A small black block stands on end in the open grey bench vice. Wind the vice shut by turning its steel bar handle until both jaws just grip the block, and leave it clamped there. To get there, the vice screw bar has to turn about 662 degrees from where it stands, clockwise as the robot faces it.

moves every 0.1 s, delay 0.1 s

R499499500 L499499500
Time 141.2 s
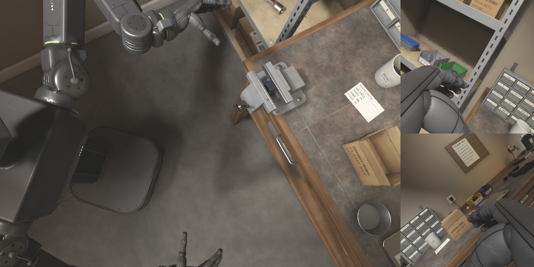C580 R501690210542508590591490459080t513490603i518589604m503590605r489590602l476588586e401734171 L512651343592533478475507404081t513510603i518411604m503411605r489410602l476412586e417646386

Lt506497501i500497499m500499500
Lt531478501i501492497m500492499r500497499
Lt548452489i503480488m500481496r499490496l498496498
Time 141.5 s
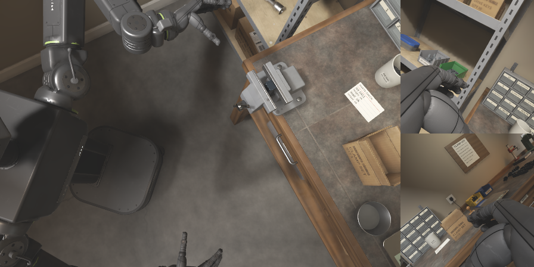C580 R501690210542508590591490459080t513490603i518589604m503590605r489590602l476588586e401734171 L512651344592533478475507404081t514510604i518410604m503410605r489410602l476412586e418646386

L498499499t541431472i504474481m500470487r497477488l495492494
R498500499 Lt508427461i504477481m500472483r496474483l492487489
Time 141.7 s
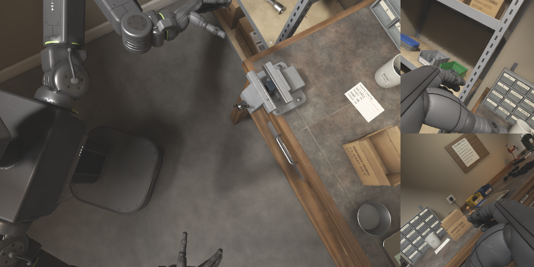C580 R501690210542508590591490459080t513490603i518589604m503590605r489590602l476588586e401734171 L512651344592533478475507404076t544490604i519403601m503401604r489406601l476411585e418646386

Lt488448470i502486487m500486490l492488488
Li501496496m500492493r499493493l495494494
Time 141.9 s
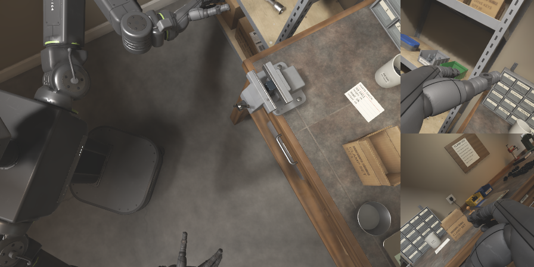C580 R501690210542508590591490459080t513490603i518589604m503590605r489590602l476588586e401734171 L512651343592533478475507404045t566441580i521387589m503380594r487388591l472405581e418646386

Lt489491495i501498498m500497498l498498498
Lt494501504i501507506m500522514r500510508l499501501
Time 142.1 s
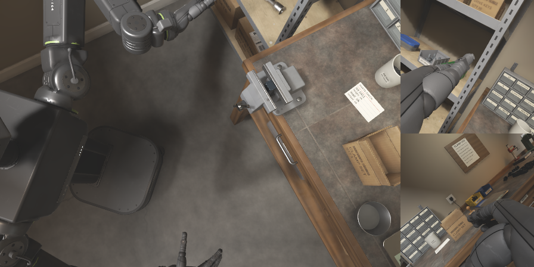C580 R501690210542508590591490459080t513490603i518589604m503590605r489590602l476588586e401734171 L512651343592533478475507404027t553417565i522382585m503375589r486381585l468400575e418646386

Lt493509511i502516512m501571513r503548518l502523512
R499499500 Lt488515513i501521514m501589478r505581495l510557506
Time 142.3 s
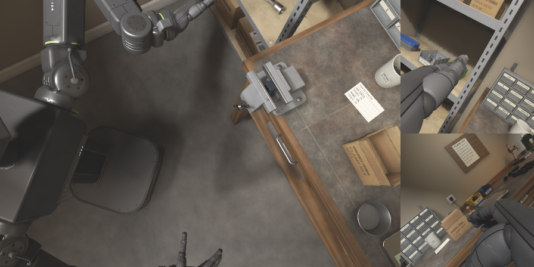C580 R501690210542508590591490459080t513490603i518589604m503590605r489590602l476588586e401734171 L512651343592533478475507404025t549415564i523382585m503373589r486381585l467399575e418646386

Lt483515510i501515509m501563452r505573461l514565476
Lt486510504m500522456r502537449l509541459
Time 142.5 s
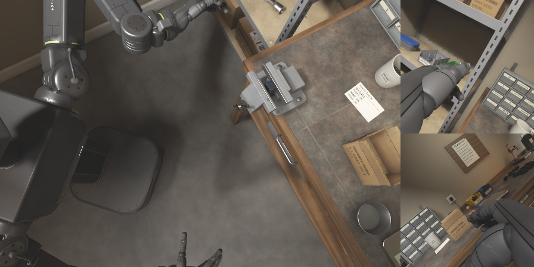C580 R501690210542508590591490459080t513490603i518589604m503590605r489590602l476588586e401734171 L512651343592533478475507404000t542423575i524397596m504444599r490432601l472427588e418646386

Lt492506502i500505503r501507468l505512467
Li500504502m500500493l502500489
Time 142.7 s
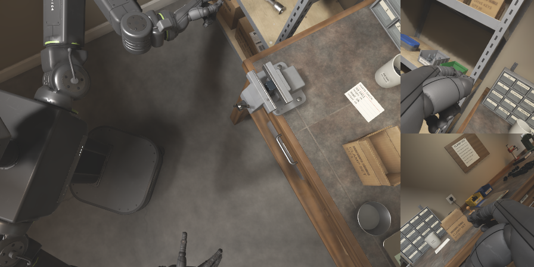C580 R501690210542508590591490459080t513490603i518589604m503590605r489590602l476588586e401734171 L512651343592533478475507404000t531431579i524404600m504467561r491470561l480469560e418646386

Lr500499497l501499496
L498500498499503500500e494497499
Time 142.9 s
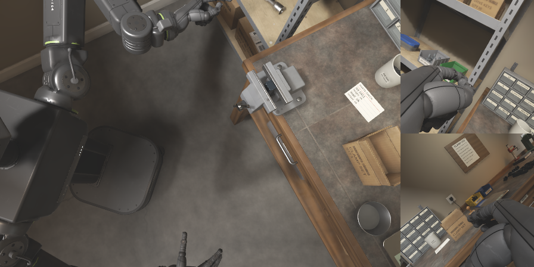C580 R501690210542508590591490459080t513490603i518589604m503590605r489590602l476588586e401734171 L512651343592533478475507404000t528433579i524406602m504466555r492469551l481469548e418646386

L497500495499507500500e485491497
L495501491497513501500e475491497
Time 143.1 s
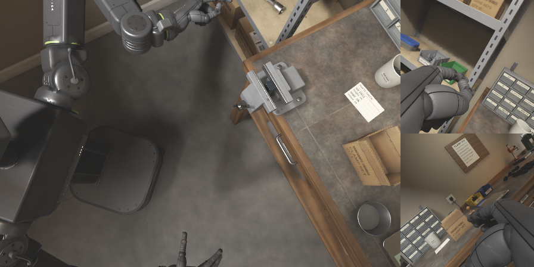C580 R501690210542508590591490459080t513490603i518589604m503590605r489590602l476588586e401734171 L512651343592533478474507404000t528434580i524408602m504467554r492468550l481468547e417645386

L493502488496518501500e471500500
L492503486495522501500e470510503
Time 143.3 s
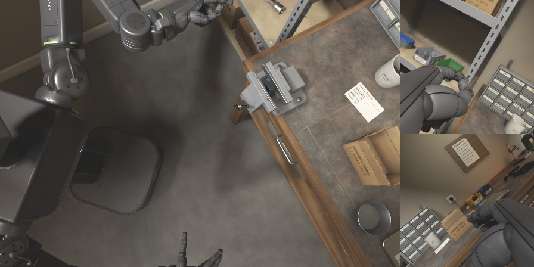C580 R501690210542508590591490459080t513490603i518589604m503590605r489590602l476588586e401734171 L512651342590533472468506405000t528434580i524408602m504467554r492468550l481468546e414644385

L493504485494524501500
L493506485493524501500
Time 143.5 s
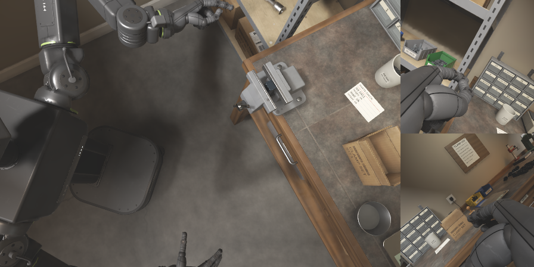C580 R501690210542508590591490459080t513490603i518589604m503590605r489590602l476588586e401734171 L511652339586533461458503410000t528434580i524408602m504467554r492468550l481468546e409645386

L494506485493524501500
L494507485492524500500
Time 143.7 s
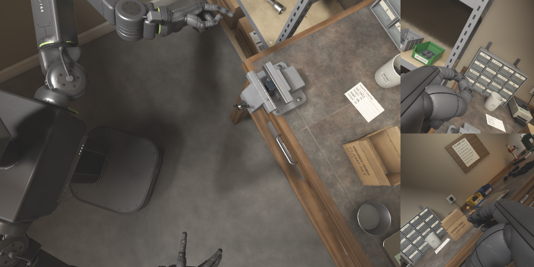C580 R501690210542508590591490459080t513490603i518589604m503590605r489590602l476588586e401734171 L510653336579532448445500416000t528434580i524408602m504467554r492468550l481468546e405647386

L495508485492524499500
L495510485491524499500
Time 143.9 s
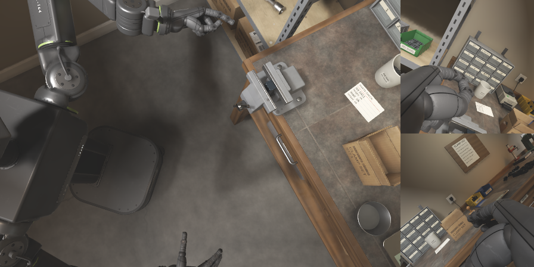C580 R501690210542508590591490459080t513490603i518589604m503590605r489590602l476588586e401734171 L509654333571530437435496424000t528434580i524408602m504467554r492468550l481468546e401648386

L496511485491524498500
L496513485490523498500
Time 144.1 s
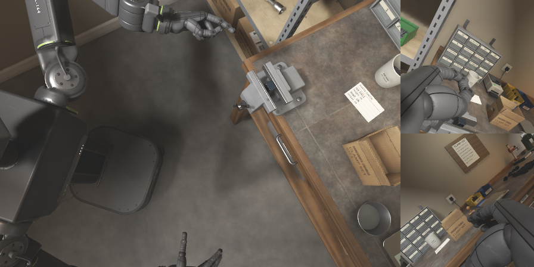C580 R501690210542508590591490459080t513490603i518589604m503590605r489590602l476588586e401734171 L508656331562526426425493434000t528434580i524408602m504467554r492468550l481468546e399649386

L496514486489522497500
L497517486488522497500
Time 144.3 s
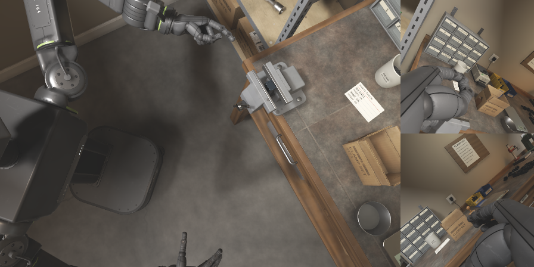C580 R501690210542508590591490459080t513490603i518589604m503590605r489590602l476588586e401734171 L507658328552521417417490446000t528434580i524408602m504467554r492468550l481468546e399648386

L497519485488522497500
L498522484487521497500
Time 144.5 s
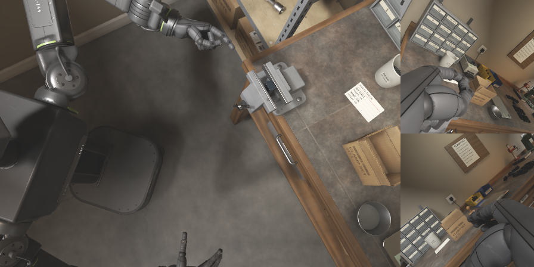C580 R501690210542508590591490459080t513490603i518589604m503590605r489590602l476588586e401734171 L507659326544517412412489454000t528434580i524408602m504467554r492468550l481468546e400645385

L498526482486521497500
L498531481484520497500
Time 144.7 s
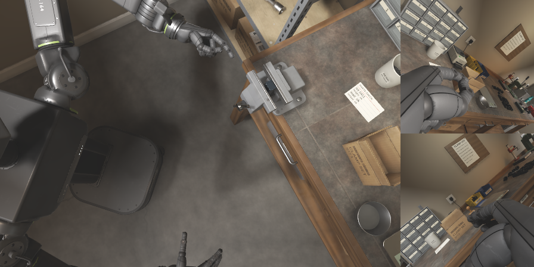C580 R501690210542508590591490459080t513490603i518589604m503590605r489590602l476588586e401734171 L506663323530508405406488469000t528434580i524408602m504467554r492468550l481468546e404643384

L498537479483518497500
L497545475481514497500
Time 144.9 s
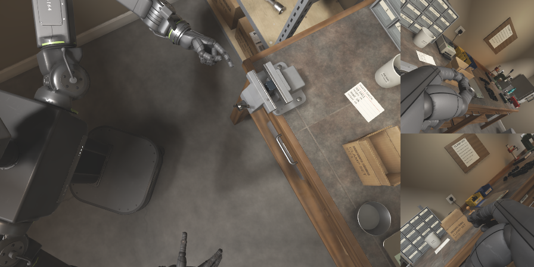C580 R501690210542508590591490459080t513490603i518589604m503590605r489590602l476588586e401734171 L506668320519499402403487481000t528434580i524408602m504467554r492468550l481468546e410645386

L496553471479510497500
L496557469479504498500
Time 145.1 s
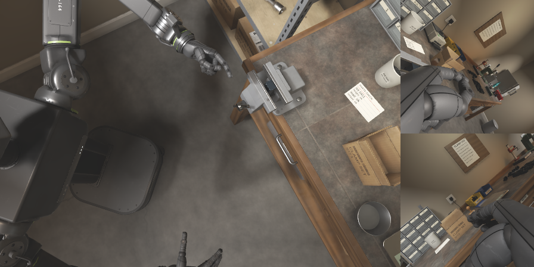C580 R501690210542508590591490459080t513490603i518589604m503590605r489590602l476588586e401734171 L506675316510488401401487492000t528434580i524408602m504467554r492468550l481468546e416652388

L495559469480498500500
L494556470482491502500
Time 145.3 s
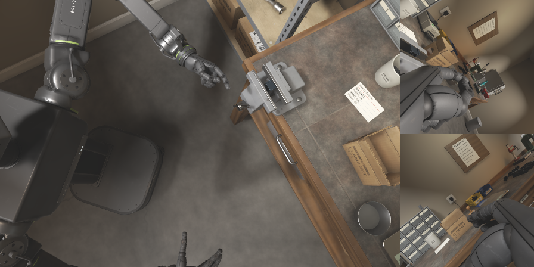C580 R501690210542508590591490459080t513490603i518589604m503590605r489590602l476588586e401734171 L505683311505476403401488498000t528434580i524408602m504467554r492468550l481468546e424660389

L494553472484486503500
L494549475486482504500
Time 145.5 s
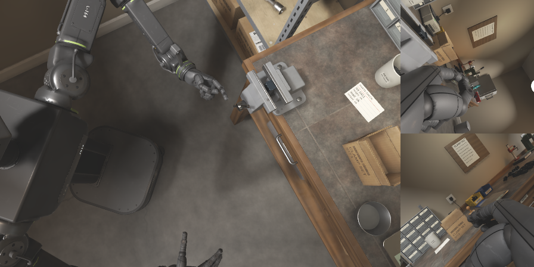C580 R501690210542508590591490459080t513490603i518589604m503590605r489590602l476588586e401734171 L505690308507467406401488497000t528434580i524408602m504467554r492468550l481468546e432668388

L495545477488479505500
L496540479490478505500
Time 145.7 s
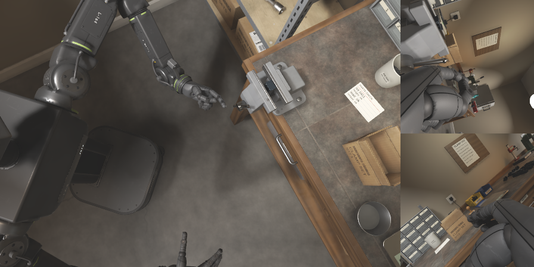C580 R501690210542508590591490459080t513490603i518589604m503590605r489590602l476588586e401734171 L504699303515458410401486490000t528434580i524408602m504467554r492468550l481468546e439676386

L497536481491477506500
L498532483492477506500
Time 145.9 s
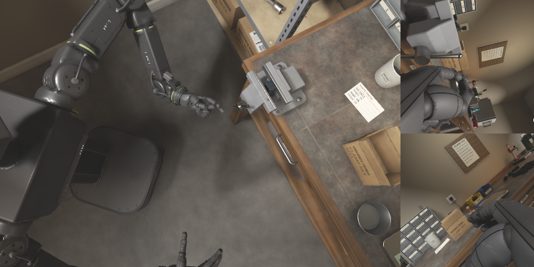C580 R501690210542508590591490459080t513490603i518589604m503590605r489590602l476588586e401734171 L504707299529452418404481477000t528434580i524408602m504467554r492468550l481468546e445683383

L499529484493476506500e518552471
L499527484493477506500e501561472
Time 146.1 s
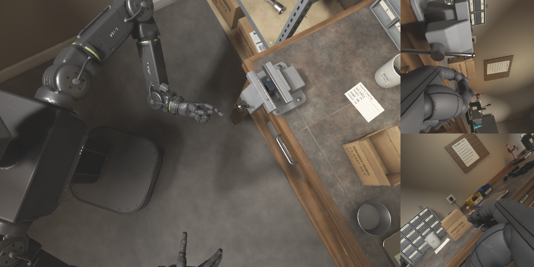C580 R501690210542508590591490459080t513490603i518589604m503590605r489590602l476588586e401734171 L504713296541449425409477466000t528434580i524408602m504467554r492468550l481468546e450691379

L500526485494476506500e482572472
L501525488494476507500e467577469
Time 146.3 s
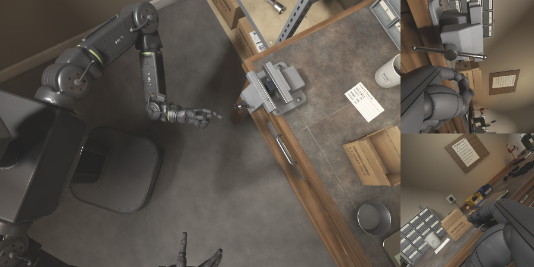C580 R501690210542508590591490459080t513490603i518589604m503590605r489590602l476588586e401734171 L505716295550448431413474458000t528434580i524408602m504467554r492468550l481468546e452700374

L502524491494475507500e458575464
L503523493495475507500e455570457
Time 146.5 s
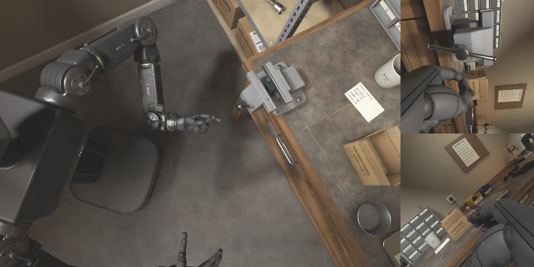C580 R501690210542508590591490459080t513490603i518589604m503590605r489590602l476588586e401734171 L505722292562447442422468446000t528434580i524408602m504467554r492468550l481468546e447713369

L503523493495475506500e455563449
L504522493496475506500e457556443
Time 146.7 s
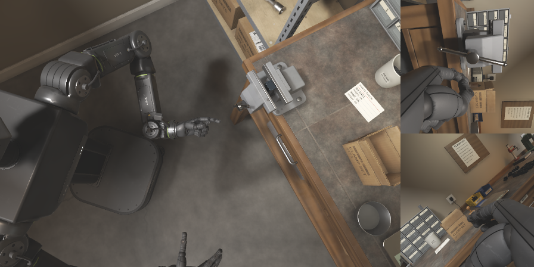C580 R501690210542508590591490459080t513490603i518589604m503590605r489590602l476588586e401734171 L506726290572448453432463437000t528434580i524408602m504467554r492468550l481468546e440725363

L505521493496476507500e460548437
L504519494497478507500e465537439
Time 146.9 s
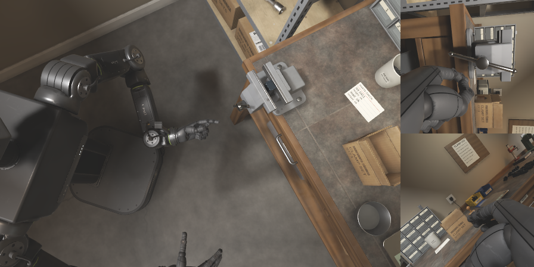C580 R501690210542508590591490459080t513490603i518589604m503590605r489590602l476588586e401734171 L507729290579449465443459429000t528434580i524408602m504467554r492468550l481468546e433735354

L503516495497481506500e472527446
L502511497498487504500e482517460
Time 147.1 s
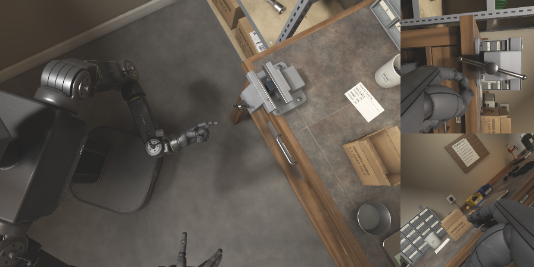C580 R501690210542508590591490459080t513490603i518589604m503590605r489590602l476588586e401734171 L509733289585452477454456423000t528434580i524408602m504467554r492468550l481468546e427742343

hold
L500502500
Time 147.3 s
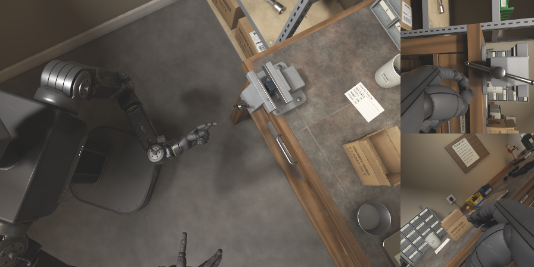C580 R501690210542508590591490459080t513490603i518589604m503590605r489590602l476588586e401734171 L509735289588454486463454419000t528434580i524408602m504467554r492468550l481468546e423745336

hold
hold
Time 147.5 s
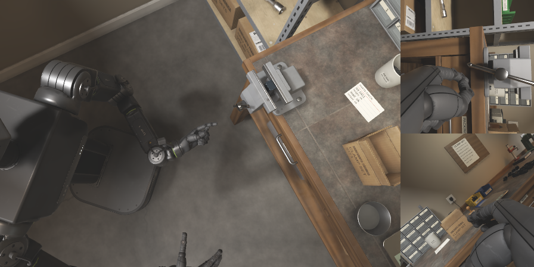C580 R501690210542508590591490459080t513490603i518589604m503590605r489590602l476588586e401734171 L509736289588455488465453419000t528434580i524408602m504467554r492468550l481468546e422746334

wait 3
L499498500
hold
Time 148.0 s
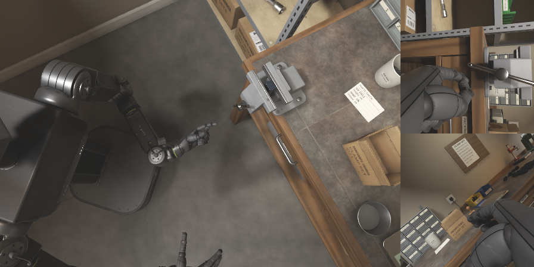C580 R501690210542508590591490459080t513490603i518589604m503590605r489590602l476588586e401734171 L509736289588455488465453419000t528434580i524408602m504467554r492468550l481468546e422746334

hold
hold
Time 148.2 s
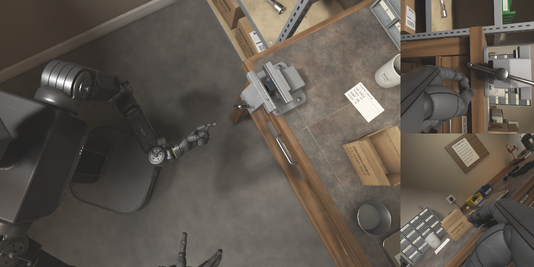C580 R501690210542508590591490459080t513490603i518589604m503590605r489590602l476588586e401734171 L509736289588455488465453419000t528434580i524408602m504467554r492468550l481468546e422746334

L501499500
L507497498e500502491
L516494496e500504483
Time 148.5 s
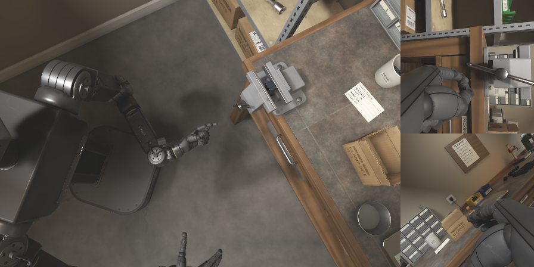C580 R501690210542508590591490459080t513490603i518589604m503590605r489590602l476588586e401734171 L510736288588455488465453419000t528434580i524408602m504467554r492468550l481468546e422746334

L528491495e503505474
L538490496e512503474
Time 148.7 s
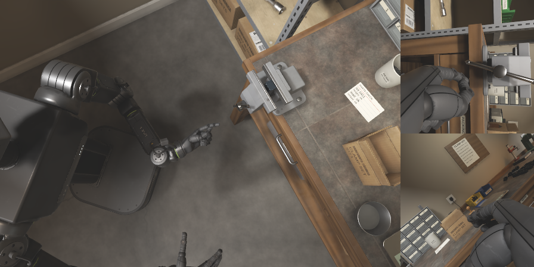C580 R501690210542508590591490459080t513490603i518589604m503590605r489590602l476588586e401734171 L513735288588455488465453419000t528434580i524408602m504467554r492468550l481468546e422746331

L543492504500500499500e517500479
L544495513e520498489
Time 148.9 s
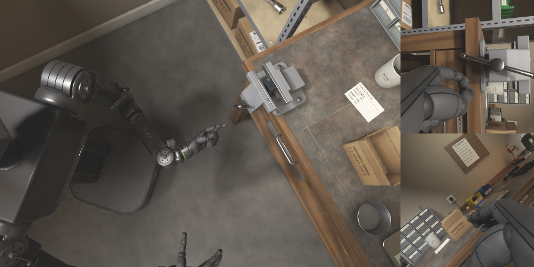C580 R501690210542508590591490459080t513490603i518589604m503590605r489590602l476588586e401734171 L519733287588455488465453419000t528434580i524408602m504467554r492468550l481468546e424747327

L537500523
L528505531
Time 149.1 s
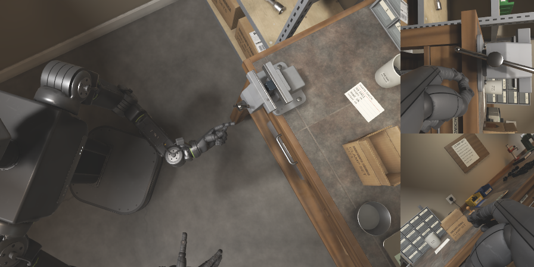C580 R501690210542508590591490459080t513490603i518589604m503590605r489590602l476588586e401734171 L526732289588454488465454419000t528434580i524408602m504467554r492468550l481468546e427747324

L515506534
L504505534
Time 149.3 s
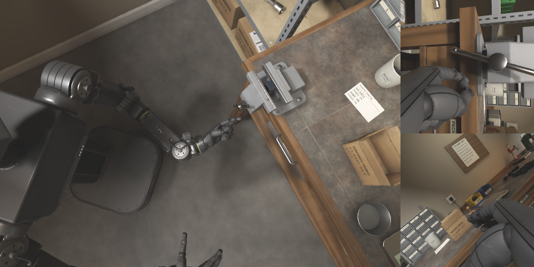C580 R501690210542508590591490459080t513490603i518589604m503590605r489590602l476588586e401734171 L531733294588454488464454419000t528434580i524408602m504467554r492468550l481468546e429746326

L493501534
L487496535
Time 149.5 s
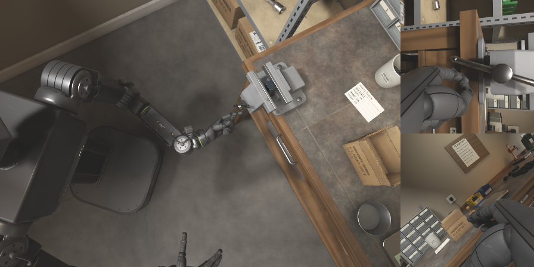C580 R501690210542508590591490459080t513490603i518589604m503590605r489590602l476588586e401734171 L532734300588454488464454419000t528434580i524408602m504467554r492468550l481468546e429746330

L483485537
L481472538
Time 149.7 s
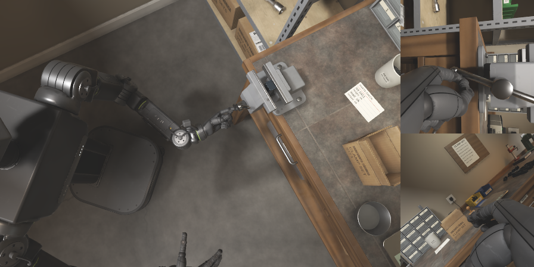C580 R501690210542508590591490459080t513490603i518589604m503590605r489590602l476588586e401734171 L529734305588454487464453419000t528434580i522412604m504467554r492468550l481468546e427745334

L484458532i503497499
L489449523i503496499
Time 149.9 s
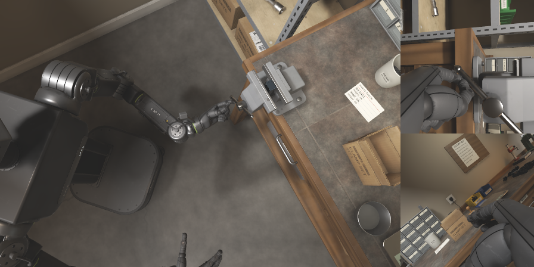C580 R501690210542508590591490459080t513490603i518589604m503590605r489590602l476588586e401734171 L527729311588455488464453419000t528434580i521412603m504467554r492468550l481468546e423744340

R499499501 L496444508i504496498
L503443494i506497498
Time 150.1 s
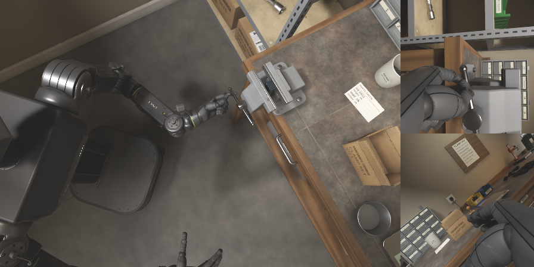C580 R501690210542508590591490459080t513490603i518589604m503590605r489590602l476588586e401734171 L525721314588455488465452419000t528434580i521407602m504467554r492468550l481468546e422742344

L511449478501500499500i505499499e529503476
L517458467i505501500e535505463
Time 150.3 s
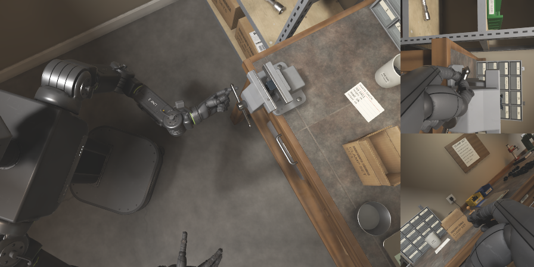C580 R501690211542508590591490459080t513490603i518589604m503590605r489590602l476588586e401734171 L526712313588455488465452419000t528434580i522402599m504467554r492468550l481468546e424742344

L521472457i504506503
L524487451i503509504
